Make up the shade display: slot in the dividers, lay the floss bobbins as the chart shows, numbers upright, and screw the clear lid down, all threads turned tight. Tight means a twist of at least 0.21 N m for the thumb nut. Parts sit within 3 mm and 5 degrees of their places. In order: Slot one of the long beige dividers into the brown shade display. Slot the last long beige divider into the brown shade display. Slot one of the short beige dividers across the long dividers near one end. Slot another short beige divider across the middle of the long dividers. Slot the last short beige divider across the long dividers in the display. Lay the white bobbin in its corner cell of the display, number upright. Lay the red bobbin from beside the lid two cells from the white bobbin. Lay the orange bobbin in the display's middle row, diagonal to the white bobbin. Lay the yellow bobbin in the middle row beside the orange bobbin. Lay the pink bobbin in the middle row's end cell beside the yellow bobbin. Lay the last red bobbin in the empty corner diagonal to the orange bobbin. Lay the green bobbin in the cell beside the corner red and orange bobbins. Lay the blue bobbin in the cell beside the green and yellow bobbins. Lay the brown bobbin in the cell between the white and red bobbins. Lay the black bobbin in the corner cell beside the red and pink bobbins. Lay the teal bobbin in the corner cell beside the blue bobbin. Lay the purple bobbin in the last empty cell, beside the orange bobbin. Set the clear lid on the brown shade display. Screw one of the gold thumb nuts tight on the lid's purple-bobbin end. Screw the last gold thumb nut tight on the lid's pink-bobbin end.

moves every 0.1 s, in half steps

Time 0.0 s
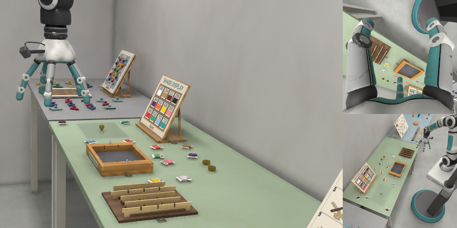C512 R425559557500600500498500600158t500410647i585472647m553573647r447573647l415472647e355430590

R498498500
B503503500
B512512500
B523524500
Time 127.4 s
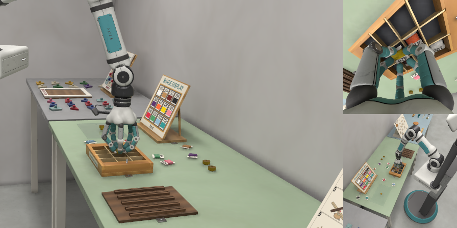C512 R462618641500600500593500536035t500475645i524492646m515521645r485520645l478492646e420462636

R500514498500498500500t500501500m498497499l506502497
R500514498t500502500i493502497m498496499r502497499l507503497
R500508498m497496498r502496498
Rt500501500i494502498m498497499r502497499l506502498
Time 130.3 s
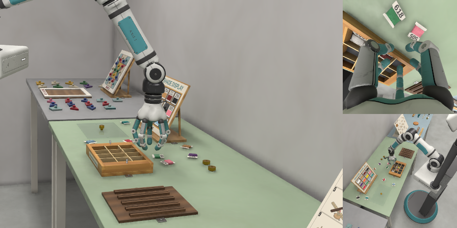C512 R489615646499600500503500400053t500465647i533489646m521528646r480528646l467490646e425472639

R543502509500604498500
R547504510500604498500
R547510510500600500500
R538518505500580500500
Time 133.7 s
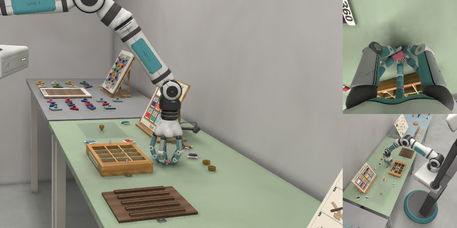C512 R503629649500600500416500447037t500473646i524493646m515522645r485522645l477493646e432493640

hold
hold
R499474498i492501497r501495498
R497448497500496500500
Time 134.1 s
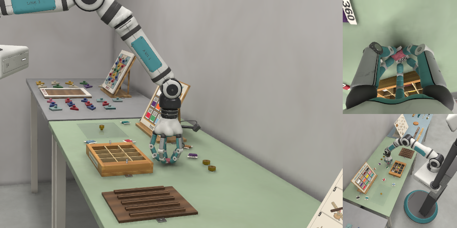C512 R503626649500600500416500446035t500475645i523492646m515521645r485521645l478493646e432491640

R487430493500472500500t500501500i495501498m499498499r501498499l504501498
R471432484500444500500
R460452478500420500500m499498499
R455476474500406500500t500501500r502498499l505502498
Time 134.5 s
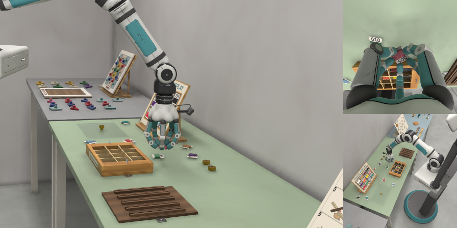C512 R496614646500600500448500414035t500475645i523492646m515521645r485521645l477492646e428478639

R457490475500402500500i493503497m498497498r502497498l506502497
R461494476500400500500t500501499
R460496478500400502500
R460496478500400502500
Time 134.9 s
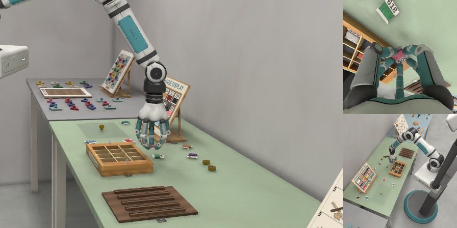C512 R488613641500600500519500402034t500476645i523492646m515521645r485521645l478493646e425471636

R462498478500400500500
R462498478500400500500
R462500478500400500500
R462498478500402500500
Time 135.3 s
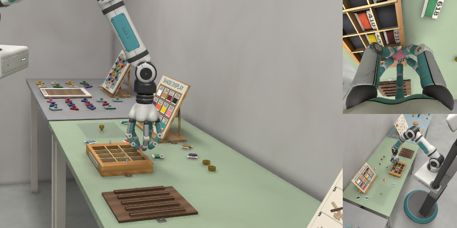C512 R480613637500600500581500441034t500476645i523492646m515521645r485521645l478493646e423467634

R460498478500402500500
R457500475500402502500
R453502474500402502500
R451506473500408500500
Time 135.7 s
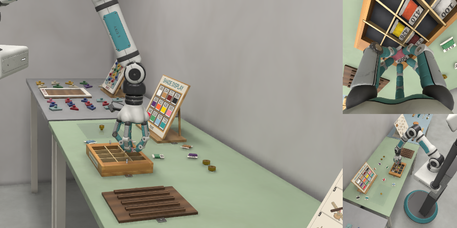C512 R471614632500600500600500509034t500476645i523492646m515521645r485521645l478493646e421463631

R462514478500432500500t500501500
R475522485500460500500
R487518493500482500500
R495506497500494500500t500500501i494502497m499497499r502498499l505502498
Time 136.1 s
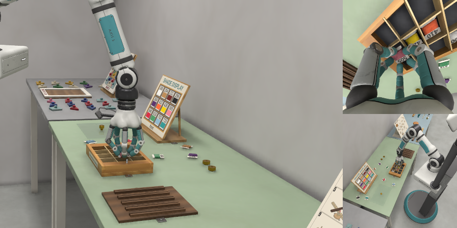C512 R467618630500600500594500535034t500476645i523492646m515521645r485521645l478493646e421464629

R497498497t500499501i495502498m499498500r501499500l503502499
hold
Rt500499500
Ri496502498r501498499l504501498
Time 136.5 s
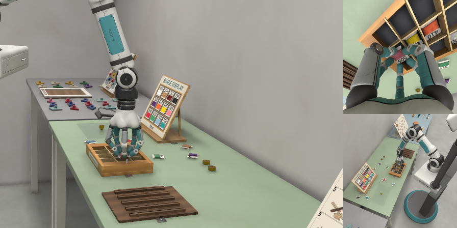C512 R466618629500600500594500535035t500475645i523492646m515521645r485521645l477493646e421464629

R500502500
R500510500500502500500
R499514498
R499512498
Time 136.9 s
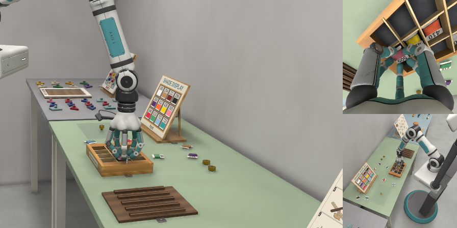C512 R467620629499600500594501535035t500475645i523492646m515521645r485521645l477493646e422465629

R500506498
hold
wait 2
Rt500498500i498501499m501500500r499500500l501501499
Rt500496501i503499500m502503501r498503501l496499500
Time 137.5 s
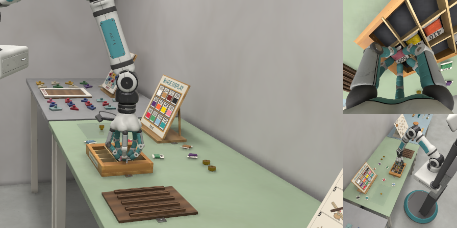C512 R467621629500600500594500535035t500475645i523492646m515521646r485521645l477492646e423466629

Rt500494501i506498500m504504501r497504501l493498500
Rt500495501i507498500m503504501r497504501l493498501
hold
Ri502499500m501502500
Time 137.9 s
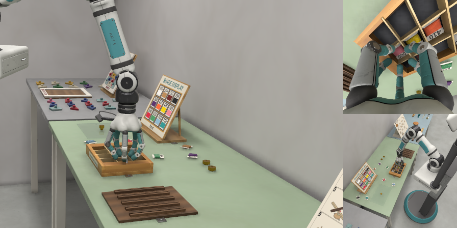C512 R467621630500600500594500535045t500469646i530490646m518525646r482525646l472491646e423466629

hold
Rl497499501
hold
hold
R496478507t500497500i503499500m502502500r498503500l493498501
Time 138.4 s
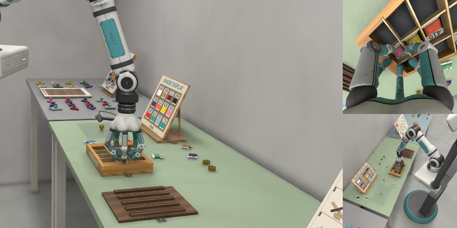C512 R467621630500600500594500535047t500469646i530490646m518526646r482525646l471491646e423466629

R496458524
R497464567500496498500l497499500
R494484612500492500500i501500500
R494494637500490500500l502501499
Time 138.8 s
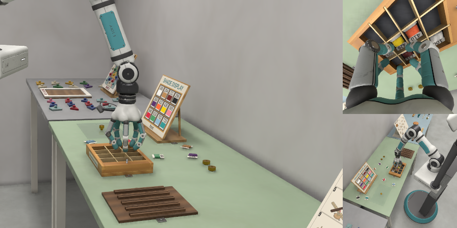C512 R466615643500600500593500537053t500466646i533489646m520528646r480528646l466489647e419462638

R496496639500490500500
R494498637502488500500l501500500
R492500636502488500500
R494498637502488500500
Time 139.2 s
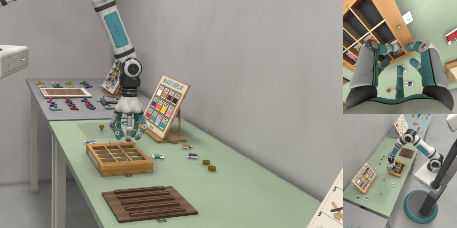C512 R466614670500600499590500544053t500466646i533489646m520528646r480528646l467489646e417464656

R494498637502488500500
R495502635502488500500
R494508629502490500500
R496518598502494499500
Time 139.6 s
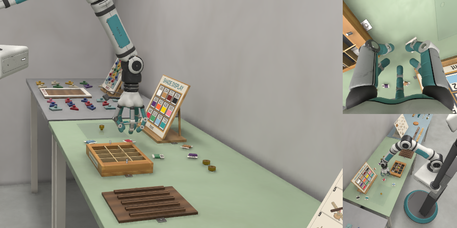C512 R465615703499600499585501552053t500466646i533489646m520528646r480528646l467489647e413471671

R497526561502496499500
R497518526
hold
R499498498
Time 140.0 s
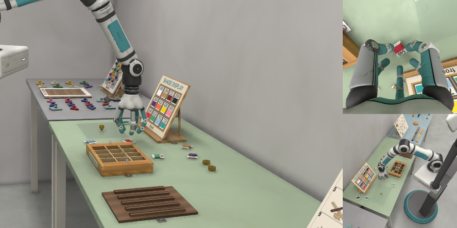C512 R465619712500600500584500554053t500466646i533489646m520528646r480528646l467489647e413476676

hold
R499502498
R499518496
R500536494
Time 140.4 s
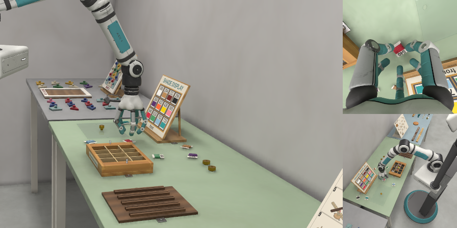C512 R465621712500600500584500554053t500466646i533489646m520528646r480528646l467489647e414477676

R499540496
R500532498
R500520498
R497510497
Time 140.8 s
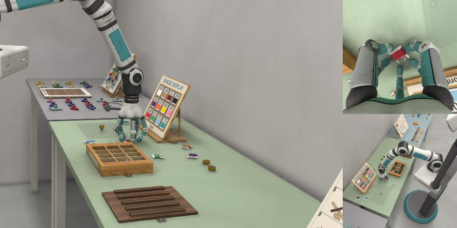C512 R465629711500600500584500554053t500466646i533489646m520528646r480528646l467489647e416483677

R497502497
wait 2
Rt500501500i499501500m499499500r501499500l502501500
Rt500505500i496502500m497496500r502496500l505502500
hold
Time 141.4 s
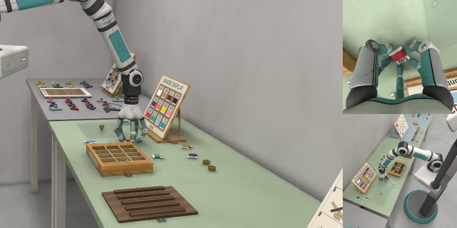C512 R465629711500600500584500554050t500467646i532490646m519527646r480527646l469490647e416484677

Rt500505500i496501500m497496500r503496500l505502500
Rt500505500i495501500m497496500r503496500l505502500
Rt500499500m499499500l505502500
Rt500499500i495501500r500501500l505502500
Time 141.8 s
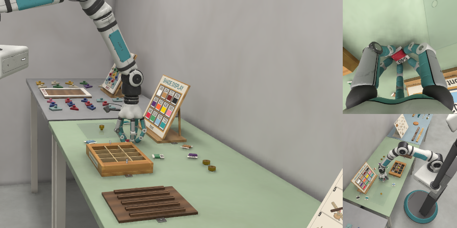C512 R465629711500600500584500554043t500471647i527491647m517524647r483524647l474492647e416484677

Ri495501500m501501500r499501500l505501500
Ri498501500l501500500
Rt500504498i496501498m497495498r504494498l505501497
Rt500507497i493502496m494492496r506491496l509502495
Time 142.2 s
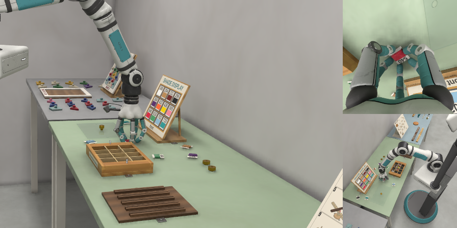C512 R465629711500600500584500554041t500471646i524492647m517523646r483523646l477493646e416484677

Rt500506498l508502496
Ri493502497m497495498r504494498
Rr502496499l507502497
Rm499496499
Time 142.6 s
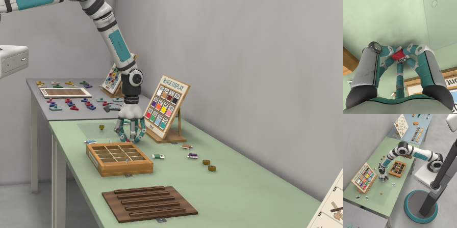C512 R465629711500600500584500554037t500472646i524493646m515521645r485521646l478493646e416483677

R499496498r501496499
R499474498l507501497
R496446491
R481428460500504500500
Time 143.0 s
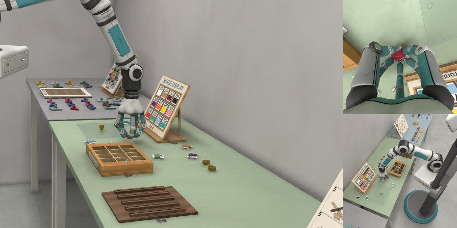C512 R465622710500600500585500553037t500472646i524493646m515521646r485521646l478493646e414479676

R465426425500508500500
R456450396500512500500
R449478382500514500500
R445496375500516502500i493501497m500495499
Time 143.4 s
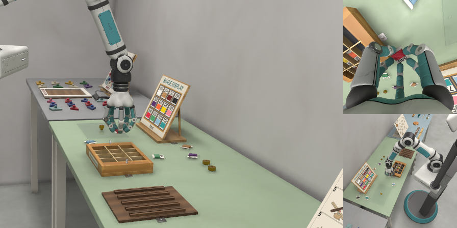C512 R455613687500600501589499545037t500472646i524493646m515521646r485521646l478493646e411463665

R445498375500516502500
R445500377498514500500
R447504383498512500500t500505498r500496499
R460516414
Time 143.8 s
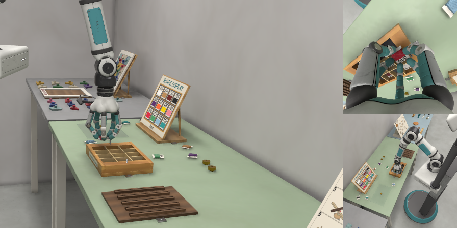C512 R444614662500600500593500536036t500472646i524492646m515521646r486521646l478493646e411456652

R478524449500504500500
R489518477
R496506493t500504498i494502497m497496497r503495497l507502497
Rt500501500
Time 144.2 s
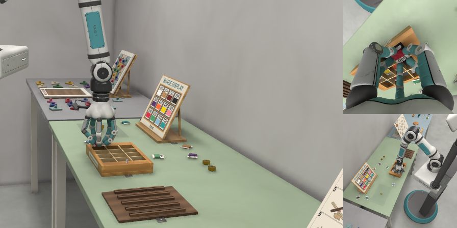C512 R442618658500600500594500535033t500475645i523492646m515520645r486520646l478492646e414457649

hold
R499500498
R500506498
R502514499500502500500m498497499r503497498
